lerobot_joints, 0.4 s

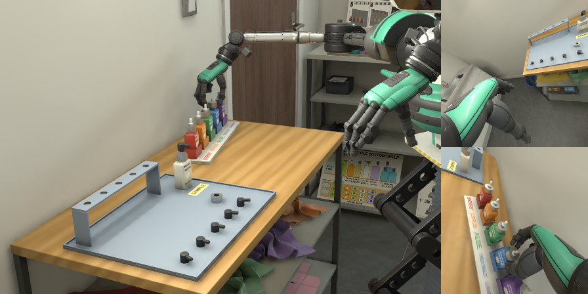R joints 77 79 -67 68 105 -59 -35, 540 -551 110, -1 -1 -100, 95 31 -2, 38, tips 15 20 125, 24 73 126, 6 73 126, -10 40 66, -21 39 59. L joints 1 69 47 133 80 -101 28, 370 363 275, 0 0 -100, -100 0 0, 96, tips 15 12 123, 21 -106 124, 4 -106 125, -13 -107 122, -28 -104 102. Torso joints 230. Base. Camera 797 1288 636, -14 -93 -34, -99 16 -3
{"right_j1.pos": 76.6, "right_j2.pos": 78.7, "right_j3.pos": -66.9, "right_j4.pos": 68.1, "right_j5.pos": 105.0, "right_j6.pos": -59.4, "right_j7.pos": -34.9, "right_grip.pos": 40, "right_thumb_x.pos": 14.8, "right_thumb_y.pos": 20.1, "right_thumb_z.pos": 124.5, "right_index_x.pos": 24.2, "right_index_y.pos": 73.3, "right_index_z.pos": 125.7, "right_middle_x.pos": 6.2, "right_middle_y.pos": 72.9, "right_middle_z.pos": 125.6, "right_ring_x.pos": -9.8, "right_ring_y.pos": 40.2, "right_ring_z.pos": 65.6, "right_little_x.pos": -21.2, "right_little_y.pos": 39.4, "right_little_z.pos": 59.2, "left_j1.pos": 1.3, "left_j2.pos": 69.4, "left_j3.pos": 47.0, "left_j4.pos": 133.2, "left_j5.pos": 80.1, "left_j6.pos": -101.0, "left_j7.pos": 27.5, "left_grip.pos": 100, "left_thumb_x.pos": 15.0, "left_thumb_y.pos": 12.0, "left_thumb_z.pos": 123.1, "left_index_x.pos": 21.1, "left_index_y.pos": -105.7, "left_index_z.pos": 124.2, "left_middle_x.pos": 4.0, "left_middle_y.pos": -106.2, "left_middle_z.pos": 125.3, "left_ring_x.pos": -12.6, "left_ring_y.pos": -106.9, "left_ring_z.pos": 121.5, "left_little_x.pos": -28.1, "left_little_y.pos": -104.4, "left_little_z.pos": 102.2, "t1.pos": 230.3, "forward.pos": 0.0, "left.pos": 0.0, "turn_left.pos": 0.0}

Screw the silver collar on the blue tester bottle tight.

{"right_j1.pos": 85.2, "right_j2.pos": 64.5, "right_j3.pos": -69.5, "right_j4.pos": 40.7, "right_j5.pos": 114.8, "right_j6.pos": -81.9, "right_j7.pos": -76.2, "right_grip.pos": 40, "right_thumb_x.pos": 14.8, "right_thumb_y.pos": 19.9, "right_thumb_z.pos": 124.5, "right_index_x.pos": 24.2, "right_index_y.pos": 73.3, "right_index_z.pos": 125.7, "right_middle_x.pos": 6.3, "right_middle_y.pos": 73.7, "right_middle_z.pos": 125.6, "right_ring_x.pos": -9.9, "right_ring_y.pos": 40.4, "right_ring_z.pos": 65.2, "right_little_x.pos": -20.9, "right_little_y.pos": 39.5, "right_little_z.pos": 59.3, "left_j1.pos": 1.4, "left_j2.pos": 69.4, "left_j3.pos": 47.2, "left_j4.pos": 133.3, "left_j5.pos": 80.3, "left_j6.pos": -101.2, "left_j7.pos": 27.6, "left_grip.pos": 100, "left_thumb_x.pos": 15.0, "left_thumb_y.pos": 12.0, "left_thumb_z.pos": 123.1, "left_index_x.pos": 21.1, "left_index_y.pos": -105.7, "left_index_z.pos": 124.2, "left_middle_x.pos": 3.9, "left_middle_y.pos": -106.2, "left_middle_z.pos": 125.3, "left_ring_x.pos": -12.6, "left_ring_y.pos": -106.9, "left_ring_z.pos": 121.5, "left_little_x.pos": -28.2, "left_little_y.pos": -104.4, "left_little_z.pos": 102.2, "t1.pos": 229.7, "forward.pos": -0.1, "left.pos": -0.1, "turn_left.pos": 0.0}
